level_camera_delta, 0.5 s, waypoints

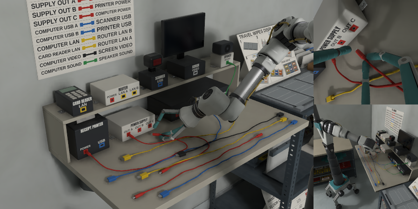R 13 749 1319, -64 68 36, 59 74 -33, 25, tips 0 -40 200, 7 4 199, -8 4 200. Base. Camera 1621, 0 42 91, 100 1 0

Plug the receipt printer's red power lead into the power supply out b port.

R502490498527499550501t500499500i500500500m500500500 B500500500
